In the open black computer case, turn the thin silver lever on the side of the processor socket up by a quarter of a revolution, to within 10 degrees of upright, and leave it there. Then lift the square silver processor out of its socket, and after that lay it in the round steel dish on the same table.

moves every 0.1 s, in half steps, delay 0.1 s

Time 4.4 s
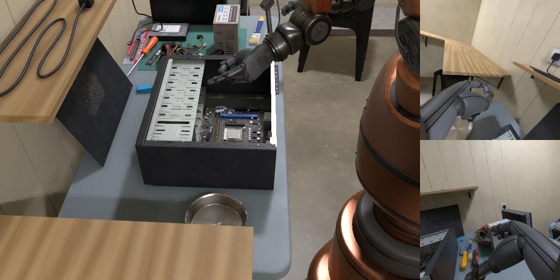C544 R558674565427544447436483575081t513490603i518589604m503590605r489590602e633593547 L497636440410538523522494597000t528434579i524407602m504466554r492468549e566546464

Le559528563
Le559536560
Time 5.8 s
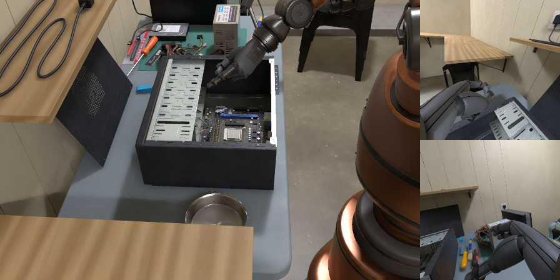C544 R558674565427544447436483575081t513490603i518589604m503590605r489590602e633593547 L497649457426564523520488597000t528434579i524407602m504466554r492468549e600580493

L511556563501502462500
L514556560501502462500
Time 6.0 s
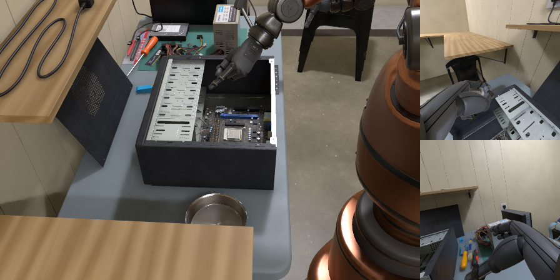C544 R558674565427544447436483575081t513490603i518589604m503590605r489590602e633593547 L497655465436573523519486597000t528434579i524407602m504466554r492468549e602588495

L517558558499502463500
L523560556500502464500
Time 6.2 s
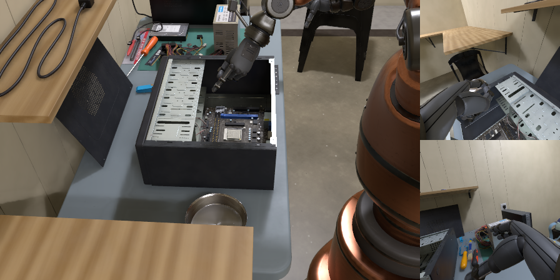C544 R558674565427544447436483575081t513490603i518589604m503590605r489590602e633593547 L500663473450583524517483597000t528434579i524407602m504466554r492468549e598591496

L526560553500502464500
L529560551500502464500
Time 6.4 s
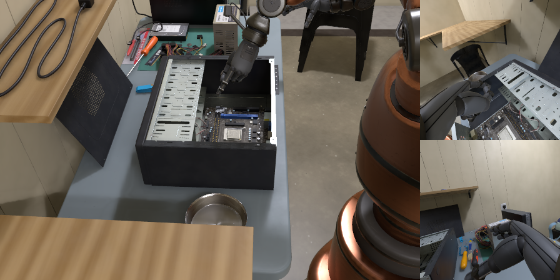C544 R558674565427544447436483575081t513490603i518589604m503590605r489590602e633593547 L502669478458588524516481597000t528434579i524407602m504466554r492468549e597592496

L527562548499502463500
L526566546499502463500
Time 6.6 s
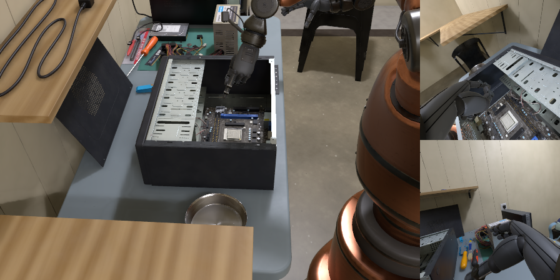C544 R558674565427544447436483575081t513490603i518589604m503590605r489590602e633593547 L506677485474594524513479597000t528434579i524407602m504466554r492468549e590594496

L523568543500502464500
L522570541502502463500
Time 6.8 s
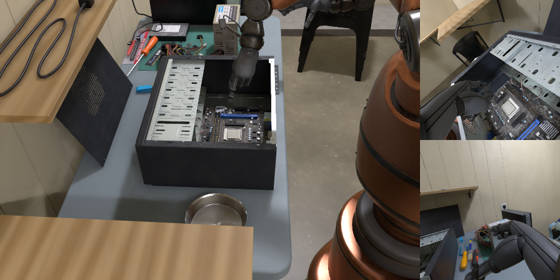C544 R558674565427544447436483575081t513490603i518589604m503590605r489590602e633593547 L509683488484596523511478597000t528434579i524407602m504466554r492468549e588596496

L521572540502502463500
L518574536500502464500
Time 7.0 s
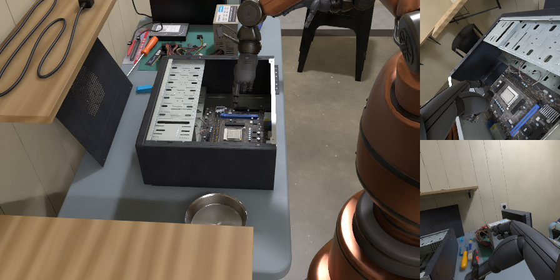C544 R558674565427544447436483575081t513490603i518589604m503590605r489590602e633593547 L512693494501597524508476597000t528434579i524407602m504466554r492468549e577602495

L517566532501502469500
L512554526500500474500
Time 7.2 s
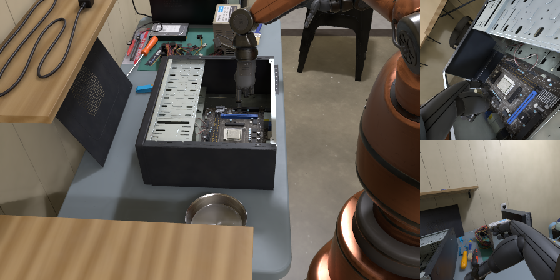C544 R558674565427544447436483575081t513490603i518589604m503590605r489590602e633593547 L514701498514596523505476597000t528434579i524407602m504466554r492468549e571608493

L509540518500500480500
L507530512502500486500
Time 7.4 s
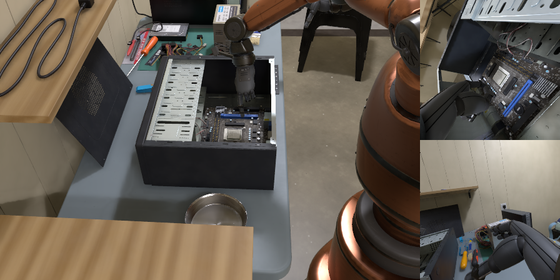C544 R558674565427544447436483575081t513490603i518589604m503590605r489590602e633593547 L516705500521595523503476597000t528434579i524407602m504466554r492468549e568611492

L503516508502500493500
hold
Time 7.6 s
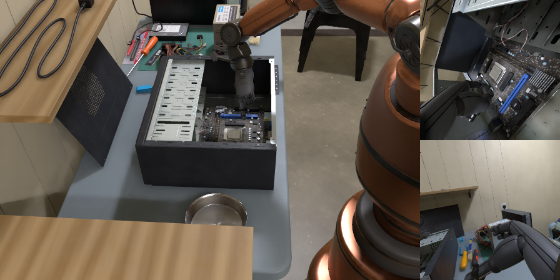C544 R558674565427544447436483575081t513490603i518589604m503590605r489590602e633593547 L517709502527594523502475597000t528434579i524407602m504466554r492468549e564615490

hold
hold
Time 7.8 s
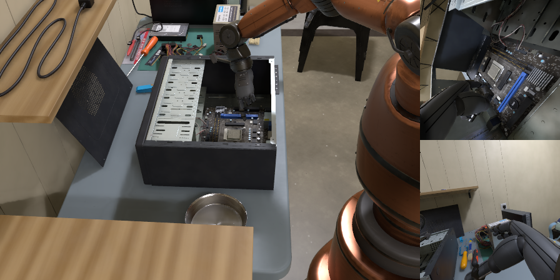C544 R558674565427544447436483575081t513490603i518589604m503590605r489590602e633593547 L517709502527593523502475597000t528434579i524407602m504466554r492468549e564615490

hold
L502500499
L504504499501500504500
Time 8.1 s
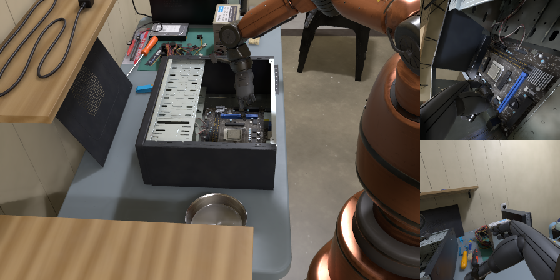C544 R558674565427544447436483575081t513490603i518589604m503590605r489590602e633593547 L517709502527593524502475597000t528434579i524407602m504466554r492468549e564615490

L506508498501500507500
L506508498500500510500
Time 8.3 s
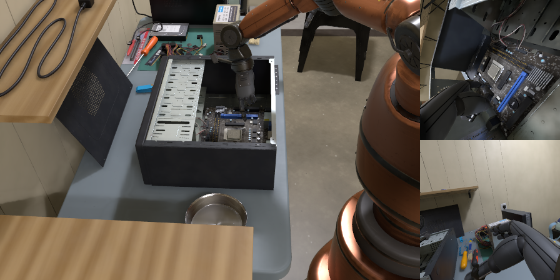C544 R558674565427544447436483575081t513490603i518589604m503590605r489590602e633593547 L517710502525594524502475597000t528434579i524407602m504466554r492468549e565615490

L506508498500500510500
L507508499500498510500
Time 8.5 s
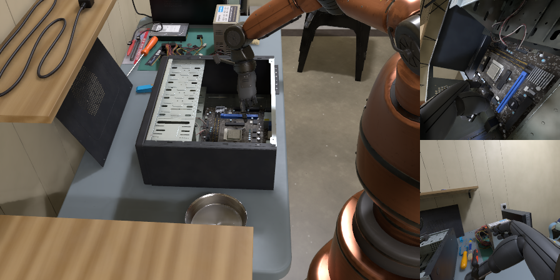C544 R558674565427544447436483575081t513490603i518589604m503590605r489590602e633593547 L518711502521595524504475597000t528434579i524407602m504466554r492468549e568615491

L509510498502498509500
L507508499502500509500
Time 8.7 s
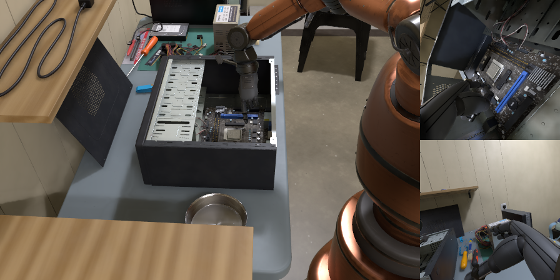C544 R558674565427544447436483575081t513490603i518589604m503590605r489590602e633593547 L518712502518595524504475597000t528434579i524407602m504466554r492468549e569615492

L508508497499500508500
L508508497499500508500
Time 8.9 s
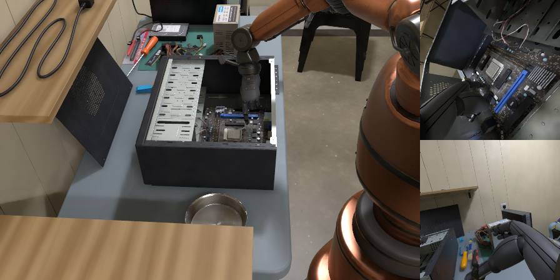C544 R558674565427544447436483575081t513490603i518589604m503590605r489590602e633593547 L519713502514596524505475597000t528434579i524407602m504466554r492468549e572615493

L506510498501498507500
L503508500
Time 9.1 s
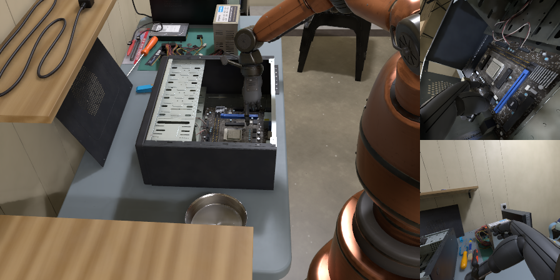C544 R558674565427544447436483575081t513490603i518589604m503590605r489590602e633593547 L520714501511596524505475597000t528434579i524407602m504466554r492468549e574616493

L501508502501500502500
L500508500
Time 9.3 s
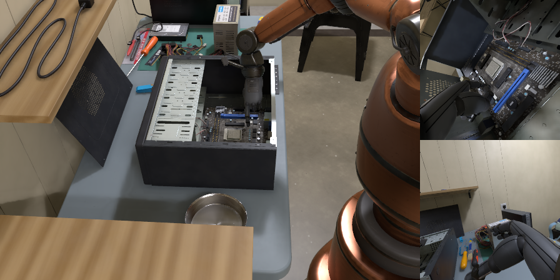C544 R558674565427544447436483575081t513490603i518589604m503590605r489590602e633593547 L520715502511596525505475597000t528434579i524407602m504466554r492468549e574616493

L502508499
L502508499
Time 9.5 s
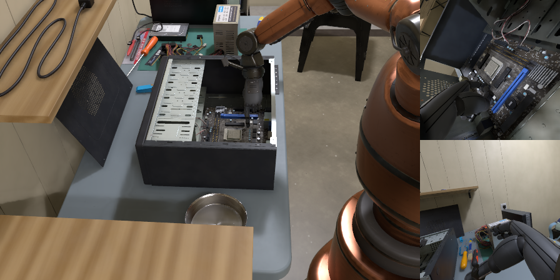C544 R558674565427544447436483575081t513490603i518589604m503590605r489590602e633593547 L520716501510596525505474597000t528434579i524407602m504466554r492468549e574617493

L500508500
L500508500
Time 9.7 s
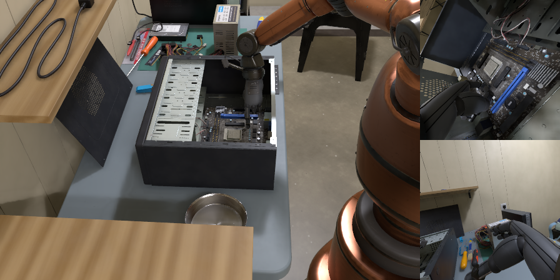C544 R558674565427544447436483575081t513490603i518589604m503590605r489590602e633593547 L520717502511596525505474597000t528434579i524407602m504466554r492468549e574618493

L500508497
L502498499
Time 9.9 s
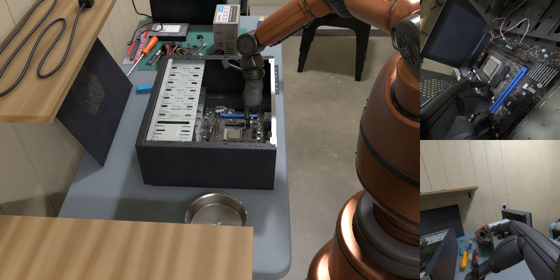C544 R558674565427544447436483575081t513490603i518589604m503590605r489590602e633593547 L520717502510596525505475597000t528434579i524407602m504466554r492468549e574618493

hold
hold
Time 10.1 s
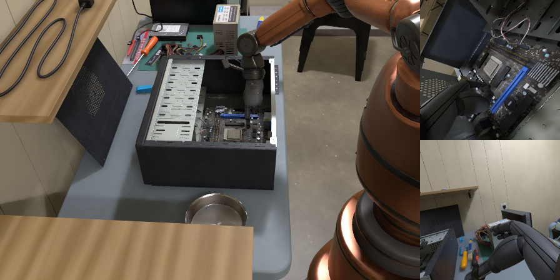C544 R558674565427544447436483575081t513490603i518589604m503590605r489590602e633593547 L520717502510596525505475597000t528434579i524408602m504466554r492468549e574618493

L499500498
hold
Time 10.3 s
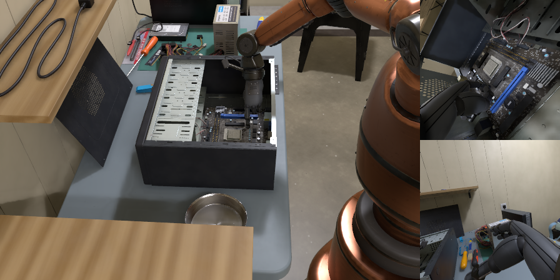C544 R558674565427544447436483575081t513490603i518589604m503590605r489590602e633593547 L520717501510596525505475597000t528434579i524408602m504466554r492468549e574618493

hold
L494500495
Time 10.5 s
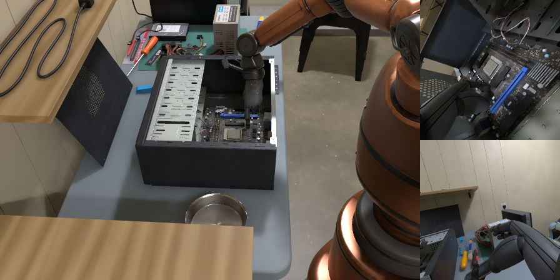C544 R558674565427544447436483575081t513490603i518589604m503590605r489590602e633593547 L520717501510596525505475597000t528434579i524408602m504466554r492468549e574618493

L489500493
L491496495
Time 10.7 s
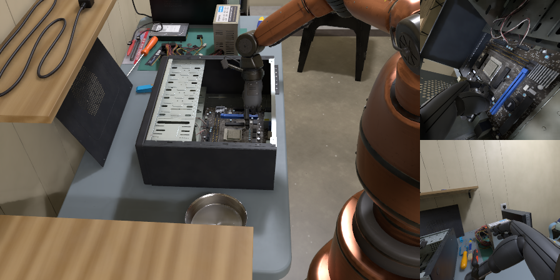C544 R558674565427544447436483575081t513490603i518589604m503590605r489590602e633593547 L519717501511596525505475597000t528434579i523408602m504466554r492468549e573618493

L495492496
L496484498i502500499
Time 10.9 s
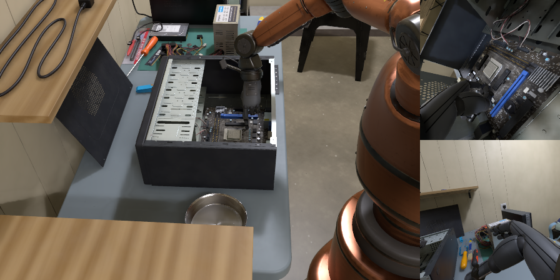C544 R558674565427544447436483575081t513490603i518589604m503590605r489590602e633593547 L518717500511596525505474597000t528434579i522408602m504466554r492468549e573617493

L494478499i503499499
L490470500
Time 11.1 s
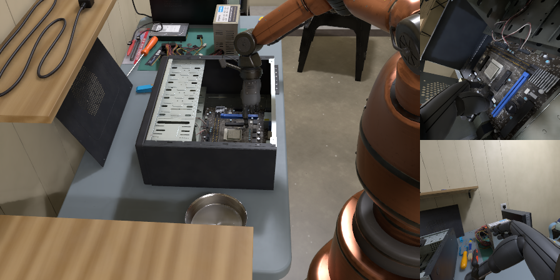C544 R558674565427544447436483575081t513490603i518589604m503590605r489590602e633593547 L518714500511596525505474597000t528434579i522409602m504466554r492468549e573616493

L486466501500500503500
L478464502499502506500i504498499
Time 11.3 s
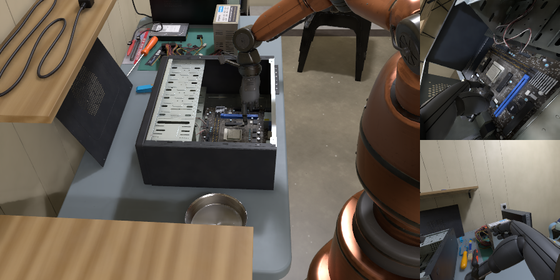C544 R558674565427544447436483575081t513490603i518589604m503590605r489590602e633593547 L517711500510596525504474597000t528434579i523409602m504466554r492468549e573613493

L473466501501502507500i504499500
L468472502
